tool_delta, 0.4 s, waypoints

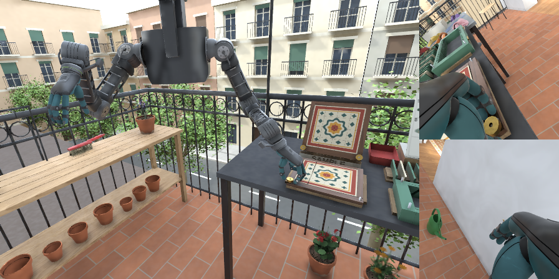R -461 159 694, 0 100 0, -8 0 -100, 96, tips 15 -12 123, 21 106 124, 4 106 125, -13 107 122. L 309 491 762, 0 100 0, -83 0 56, 34, tips 15 -22 125, 24 -71 125, 6 -71 125, -10 -40 66. Base. Camera 533, -2 36 93, 100 6 0

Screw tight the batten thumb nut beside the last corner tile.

R500500500 L501498500500499399499t501500500i500500500m500500500r500500500 B500500500
